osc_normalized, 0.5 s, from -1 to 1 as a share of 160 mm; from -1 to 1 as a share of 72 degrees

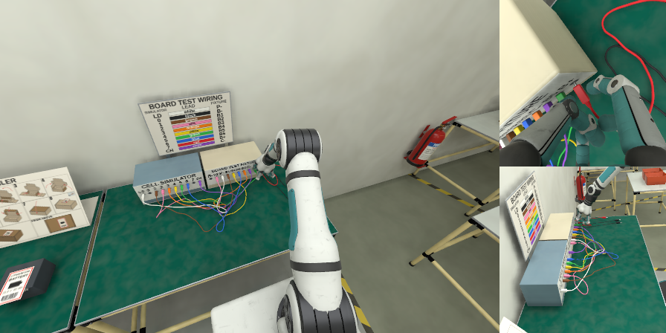R 781 -170 938, 49 2 -87, -87 9 -49, 39, tips 0 28 100, 20 -4 145, 16 22 109, -16 22 108, -18 -4 145. Base. Camera 22 159 1732, 69 -24 -68, -32 -95 0

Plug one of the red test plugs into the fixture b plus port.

[-0.075, -0.009, -0.014, -0.001, -0.006, 0.038, 0.50, 0.000, 0.000, 0.000, 0.000, 0.000, 0.000, 0.000, 0.000, 0.000, 0.000, 0.000, 0.000, -0.018, -0.039, -0.009, 0.000, 0.000, 0.000]
